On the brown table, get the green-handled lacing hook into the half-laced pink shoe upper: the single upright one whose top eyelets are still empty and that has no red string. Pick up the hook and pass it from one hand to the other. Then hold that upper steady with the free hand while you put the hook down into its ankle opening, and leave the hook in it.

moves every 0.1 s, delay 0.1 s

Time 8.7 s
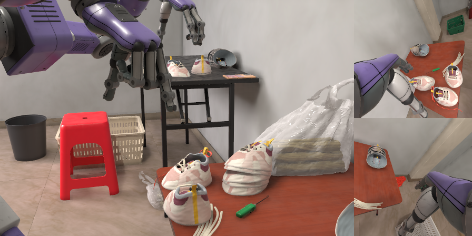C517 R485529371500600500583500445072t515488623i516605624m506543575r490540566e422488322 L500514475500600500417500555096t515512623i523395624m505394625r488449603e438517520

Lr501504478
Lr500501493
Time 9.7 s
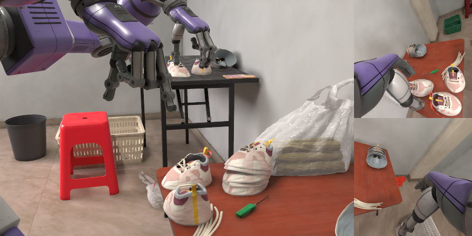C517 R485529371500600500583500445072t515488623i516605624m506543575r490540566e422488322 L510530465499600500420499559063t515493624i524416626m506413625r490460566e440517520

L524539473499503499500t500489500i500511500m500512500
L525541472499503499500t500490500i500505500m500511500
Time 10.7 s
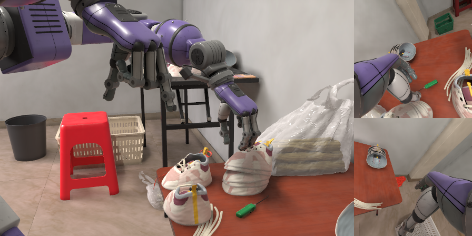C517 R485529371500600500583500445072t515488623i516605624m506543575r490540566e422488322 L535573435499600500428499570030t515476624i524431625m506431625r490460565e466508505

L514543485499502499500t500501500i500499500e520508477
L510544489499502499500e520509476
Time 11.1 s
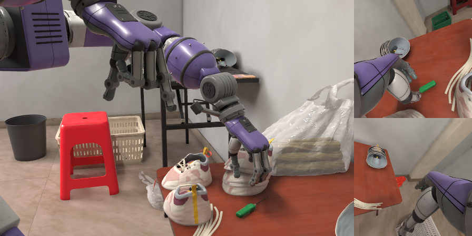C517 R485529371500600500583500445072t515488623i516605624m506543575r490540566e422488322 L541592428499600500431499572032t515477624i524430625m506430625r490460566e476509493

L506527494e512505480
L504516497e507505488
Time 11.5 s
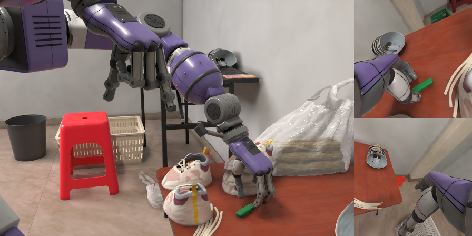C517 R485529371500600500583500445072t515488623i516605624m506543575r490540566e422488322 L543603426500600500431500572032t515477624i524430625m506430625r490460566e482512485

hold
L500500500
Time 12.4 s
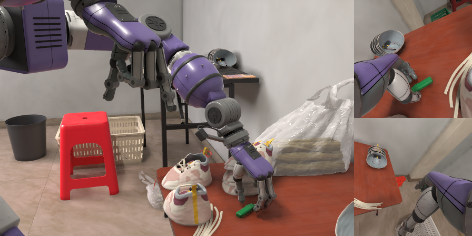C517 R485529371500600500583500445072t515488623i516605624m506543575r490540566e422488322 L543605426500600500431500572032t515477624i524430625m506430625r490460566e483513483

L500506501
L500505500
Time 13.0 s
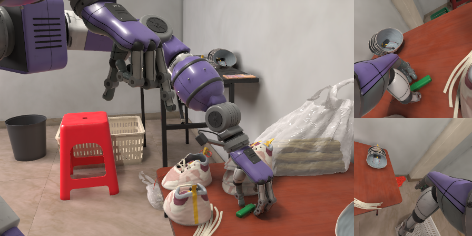C517 R485529371500600500583500445072t515488623i516605624m506543575r490540566e422488322 L544608426500600500431500572033t515478624i524430625m506430625r490460566e484514481

L500500500
hold
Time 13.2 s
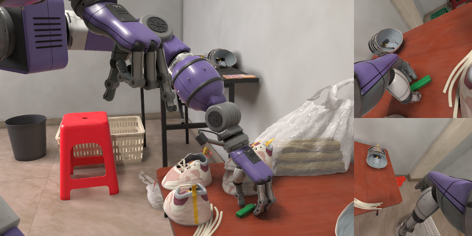C517 R485529371500600500583500445072t515488623i516605624m506543575r490540566e422488322 L543608426500600500431500572032t515477624i524430625m506430625r490460566e483513481

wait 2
Lt500496500i500504500m500504500
hold
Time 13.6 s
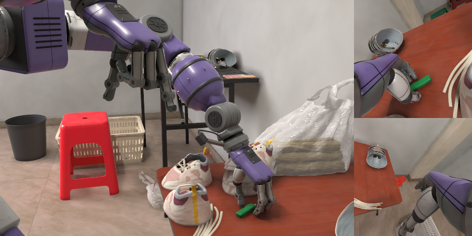C517 R485529371500600500583500445072t515488623i516605624m506543575r490540566e422488322 L543608426500600500431500572032t515477624i524430625m506430625r490460566e483513481

Lt500496500i500504500m500504500
Lt500496500i500504500m500504500
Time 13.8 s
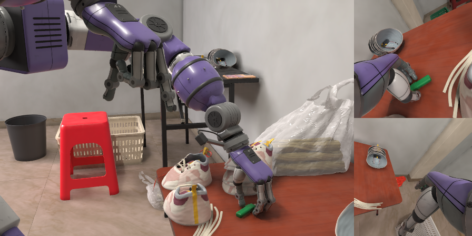C517 R485529371500600500583500445072t515488623i516605624m506543575r490540566e422488322 L543608426500600500431500572026t515474624i524433625m506433625r490460566e483513481

Lt500496500i500504500m500504500
Lt500496500i500504500m500504500
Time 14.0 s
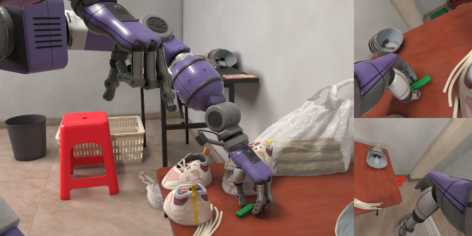C517 R485529371500600500583500445072t515488623i516605624m506543575r490540566e422488322 L543608426500600500431500572023t515473624i524435625m506435625r490460566e483513481

Lt500496500i500505500m500504500
Lt500496500i500504500m500504500
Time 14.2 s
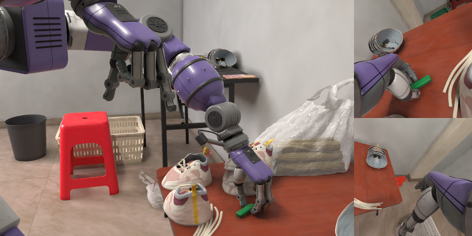C517 R485529371500600500583500445072t515488623i516605624m506543575r490540566e422488322 L543608426500600500431500572018t515470624i524437625m506438625r490460566e483513481

Lt500501500i500505500m500504500
Lt500497499i500501499m500501499
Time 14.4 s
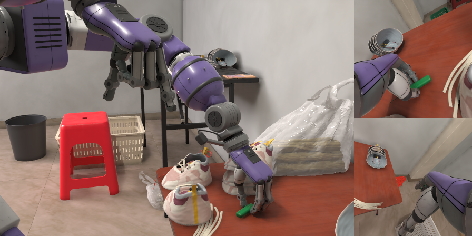C517 R485529371500600500583500445072t515488623i516605624m506543575r490540566e422488322 L543608426500600500431500572015t515469625i524440626m506439625r490460566e483513481

Lt500490497i499503498m500503498r500500498
Lt501482495i499505498m500505498r500500497
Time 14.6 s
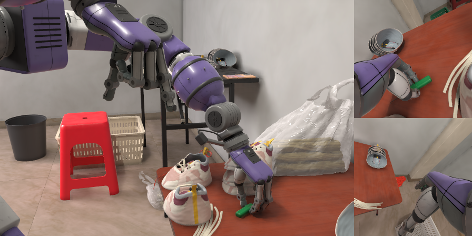C517 R485529371500600500583500445072t515488623i516605624m506543575r490540566e422488322 L543608426500600500431500572015t515471625i524441626m506441625r490460566e483513481

Lt502482494i498507498m500506497
Li499508498m500507497r500500497
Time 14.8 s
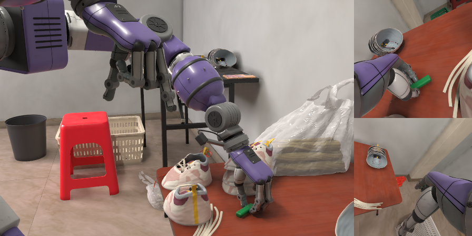C517 R485529371500600500583500445072t515488623i516605624m506543575r490540566e422488322 L543608426500600500431500572013t515468624i524440625m506440625r490460565e483513481

Lt501485495i498509497m500508496r500500497
hold
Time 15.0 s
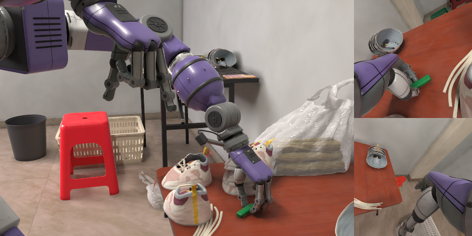C517 R485529371500600500583500445072t515488623i516605624m506543575r490540566e422488322 L543608426500600500431500572012t516467624i524440625m506439625r490460563e483513481

Lr500500497
hold
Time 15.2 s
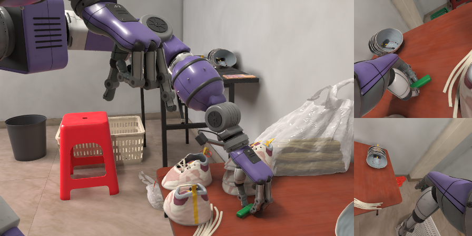C517 R485529371500600500583500445072t515488623i516605624m506543575r490540566e422488322 L543608426500600500431500572012t515467624i523440625m507440625r490460561e483513481

hold
R501499504502499499500t500504501i500496501 L500493501i499509497m499508497r500499497
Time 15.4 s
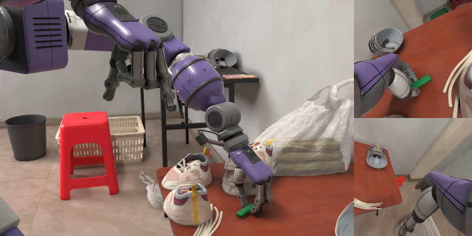C517 R485529371500600500583500445072t515488623i516605624m506543575r490540566e422488322 L543608426500600500431500572012t515467624i523440625m507440625r490460559e483513481

R503498509504497497500t500510501i500491501 L499484501499500500500
R506497515507495494500t500511501i500489501 L496470502497499500500
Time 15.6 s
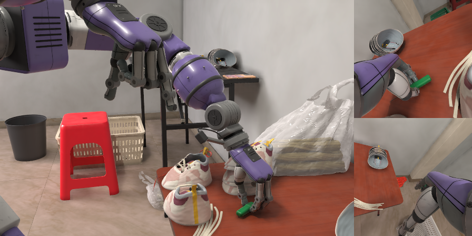C517 R486529372501600502584500446068t515490624i516603625m506543575r490540566e422489322 L543606426500600500431500572012t515467624i523440625m507440625r490459558e483513482

R508497520509493492500t500513500i500487500 L493459503495498501500r500499499
R509497523511492491500t500512500i500487500 L491453504493497501500
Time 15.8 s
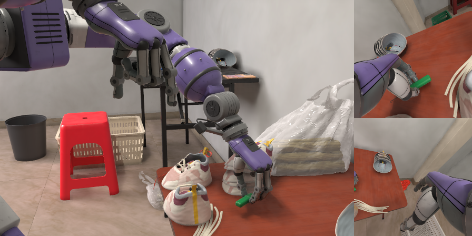C517 R487528376506600508586499449056t515498624i516595625m506543575r490540566e422490321 L542598427500600497430502572012t515467624i524440625m506440625r490459557e482510485

R509496523512492490500t500513500i500487500 L489453505492497502500
R509497523512492491500t500514500i500487500 L487459506489496502500
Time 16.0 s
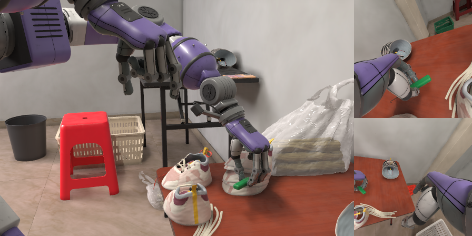C517 R490527381512598516589497455044t515506624i516586625m506543575r490540566e422492321 L540588427500600492429506570012t515467624i524440625m506440625r490458556e477507492

R510496524511492491500t500512500i500488500 L485465507486494503500
R510497524511492491500t500510500i500490500 L484469508484494503500
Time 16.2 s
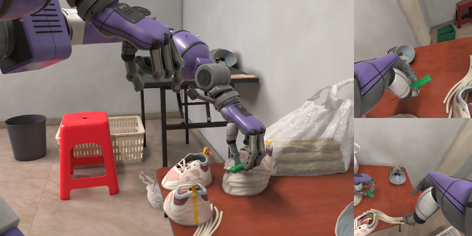C517 R492526386517595526591494460031t515514624i516578625m506543575r490540566e422495320 L537580429499599483426511566012t515467624i524440625m506440625r490458556e472506499

R510497524512492490500t500507500i500496500 L484471508483494503500
R509497523512492490500t500502500i500497500 L484473508483493503500
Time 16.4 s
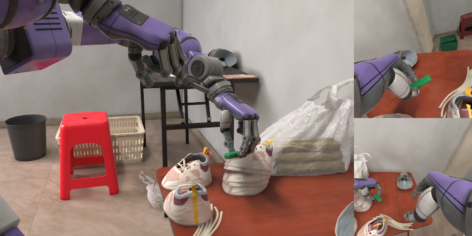C517 R494526392522591534593491465023t515520624i516572625m506543575r490540566e423498320 L534573430498596471423517561012t515467624i524440625m506440625r490458556e466508505

R510497523511491491500t500503500i499498500 L485472508483493503500
R510497524511491491500t500504499i500494499m500500499 L484473508483493503500
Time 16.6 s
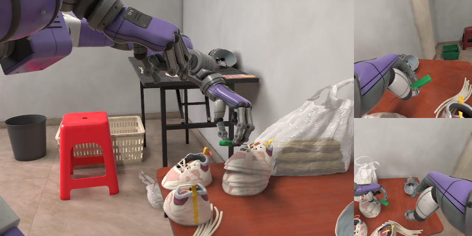C517 R497525398526586544594487470020t515522624i516571625m506543575r490540566e423502320 L530566431498591459419523554012t515467624i524440625m506440625r490458556e459511510

R510497523512492491500t500501500i500499500m501500500 L484473507483494503500
R510498523512492490500t500506499i500495499m500500499 L484473507483494503500e470514513
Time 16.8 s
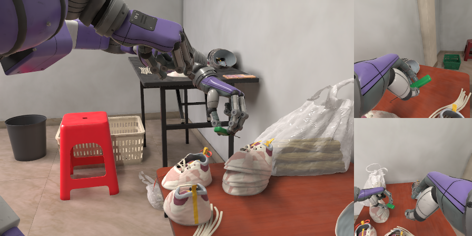C517 R499524403528580552595483475016t515524624i516568625m506543574r490540566e424506320 L527560433498585447416527547012t515467624i524440625m506440625r490458556e452515514

R510498523511492490500t500499501i500502501m500500501 L484473507483493503500e470513511
R511498524512492491500t500499500 L483474507483493503500e470514509
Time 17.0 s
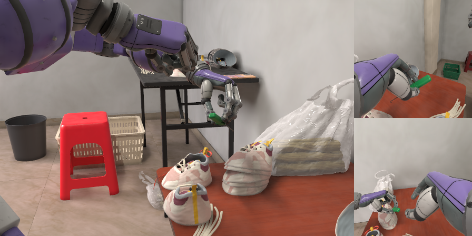C517 R501523409530574560595478479014t515526624i516567625m506543574r490540566e424511321 L523554434499578437413531539012t515467624i524440625m506440625r490458556e446518517

R511500524512493491500 L484474507483494503500e471515507
R511505525511493491500t500499500 L484474507483494503500
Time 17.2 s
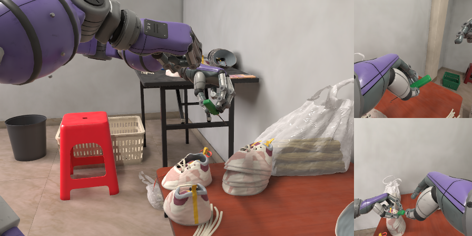C517 R504522414531566568595473483017t515524624i516570626m506543575r490540566e425515323 L520548435502569428411533530012t515467624i524440625m506440625r490458556e439521520

R510510525510493492500 L484475507484494503500
R507511520508495494500 L488480505487495502500
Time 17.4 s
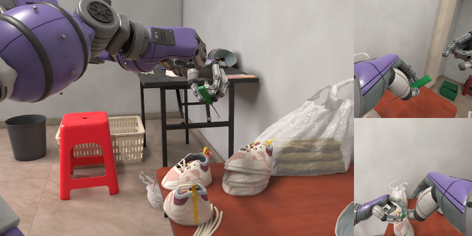C517 R506523420531558575594468486018t515524624i516570626m506543575r490540566e426521326 L516542436504560420409535521012t515467624i524440625m506440625r490458556e432524521

R505509513505497496500 L492487503491497501500
R503505506i499500500 L496493501
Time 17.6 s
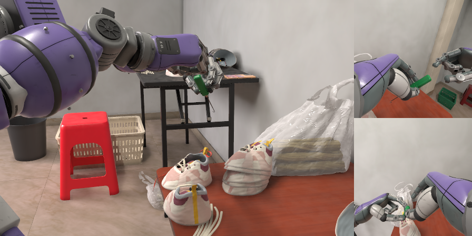C517 R508525424531553579593465487018t515524624i516570626m506543575r490540566e427527330 L514538437506553415407535515012t515467624i524440625m506440625r490458556e427526521

R501502502501500499500
L500500500500500500500
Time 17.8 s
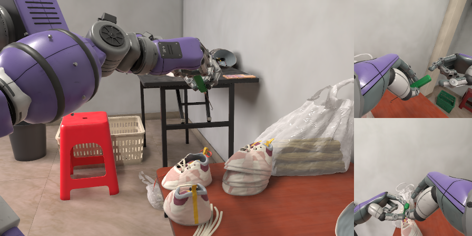C517 R508526425531552580593465488018t515524624i515570626m506543575r490540566e427529331 L514536437506551414407535514012t515467624i524440625m506440625r490458556e426528521

hold
Ri500499500
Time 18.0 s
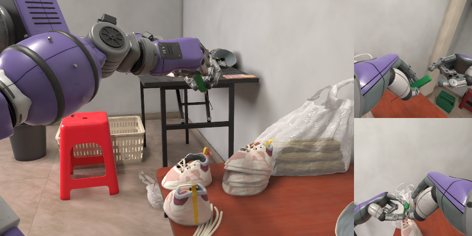C517 R508526425531552580592464487018t515524624i515570626m506543575r490540566e427529331 L514536437507551414407535514012t515467624i524440625m506440625r490458556e426528521

R501501502
R502503504501500500500t500501500i500497500
R503506507502500501500i500499500e503501506
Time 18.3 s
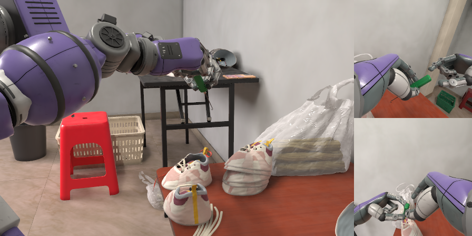C517 R508526425531552580592464487018t515524624i515570626m506543575r490540566e427530332 L514536437507551414407535514012t515467624i524440625m506440625r490458556e426528521

R503508509502501501500i500498499e504499507
R503506509t500501500i500500499e503498506
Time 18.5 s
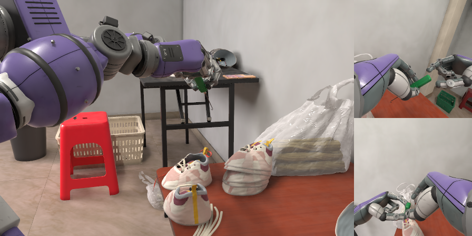C517 R509528427531551581593465487016t515524624i515569626m506543575r490540566e428530333 L514536437507551414407535514012t515467624i524440625m506440625r490458556e426528521

R502504506501501500500e502499504
R501503503e501499501 Lt502485495m499509496r500499500
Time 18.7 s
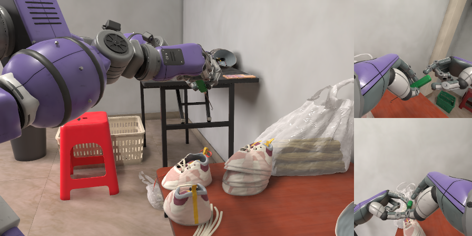C517 R510529429531550581593465486016t515525624i515568625m506543575r490540566e428530334 L514536437506551414407535514012t515467624i524440625m506440625r490458556e426528521

hold
hold
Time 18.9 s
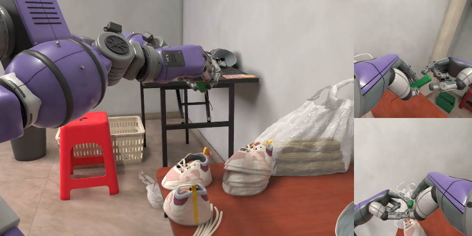C517 R510530430532549581593466485016t515525624i515568625m506543575r490540566e429530335 L514536437507551414407535514012t515467624i524440625m506440625r490458556e426528521

Rt500503500i500499500
Rt500505500i500497500
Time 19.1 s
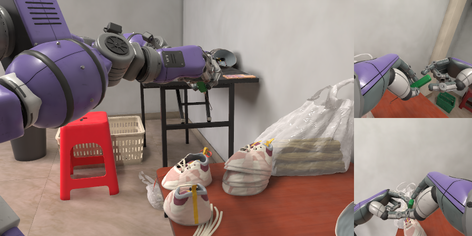C517 R510530430532550581593465485016t515525624i515569625m506543575r490540566e429529335 L514536437506551414407535514012t516467624i524440625m506440625r490457556e426528521

hold
Rt500504500i500497500e501495499
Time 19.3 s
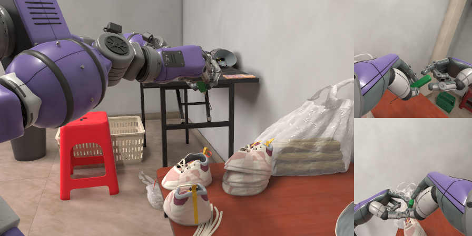C517 R510530430532550581593465485013t515528624i515568625m506543575r490540566e429529335 L514536437506551414407535514012t516467624i524440625m506440625r490457556e426528521

Rt500504500i500497500
Rt500504500i500497500
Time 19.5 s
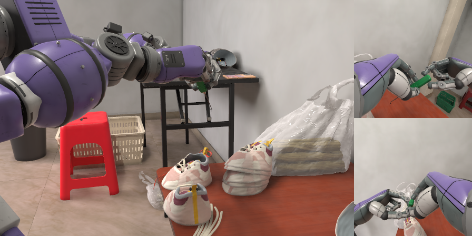C517 R510530430532550581593465485009t515530624i515566625m506543575r490540566e429529335 L514536437506551414407535514012t516467624i524440625m506440625r490457556e426528521

Rt500504500i500497500
Rt500504500i500497500
